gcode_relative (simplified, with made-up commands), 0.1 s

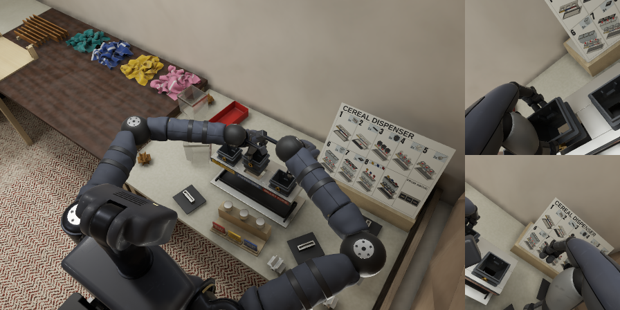R 601 -121 401, 0 1 -100, 100 -3 0, 76, tips 15 1 124, 24 92 125, 6 92 125, -10 40 66, -21 39 59. L 655 69 272, 0 1 -100, -100 3 0, 55, tips 15 -12 125, 24 -82 126, 7 -83 126, -10 -43 56, -22 -42 51. Base. Camera -66 -384 1337, 49 38 -78, 57 -82 -5

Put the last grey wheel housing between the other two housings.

T1 G91 G1 X0.0 Y0.0 Z0.0 A0.0 B0.0 C0.0 S76.9
T2 G91 G1 X-0.1 Y0.2 Z-1.1 A0.0 B0.0 C0.0 S40.8
